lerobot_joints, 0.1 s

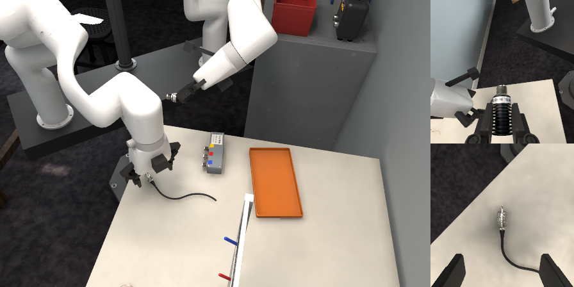R joints -1 18 22 110 -7 57 -161, 549 -153 79, -5 -1 -100, -10 99 0, 89. L joints 13 -2 6 125 63 66 -153, 439 11 212, -16 -80 -58, -70 51 -51, 24. Camera 1081 -305 856, -53 35 -77, 51 86 4
{"right_j1.pos": -0.9, "right_j2.pos": 18.3, "right_j3.pos": 22.5, "right_j4.pos": 109.5, "right_j5.pos": -7.4, "right_j6.pos": 56.7, "right_j7.pos": -160.9, "right_grip.pos": 100, "left_j1.pos": 13.4, "left_j2.pos": -2.4, "left_j3.pos": 6.3, "left_j4.pos": 125.4, "left_j5.pos": 62.8, "left_j6.pos": 65.8, "left_j7.pos": -152.7, "left_grip.pos": 27}

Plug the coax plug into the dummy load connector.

{"right_j1.pos": -0.8, "right_j2.pos": 18.5, "right_j3.pos": 22.4, "right_j4.pos": 109.8, "right_j5.pos": -7.5, "right_j6.pos": 56.1, "right_j7.pos": -160.9, "right_grip.pos": 100, "left_j1.pos": 11.7, "left_j2.pos": -8.8, "left_j3.pos": 4.1, "left_j4.pos": 125.3, "left_j5.pos": 63.2, "left_j6.pos": 70.9, "left_j7.pos": -157.7, "left_grip.pos": 0}
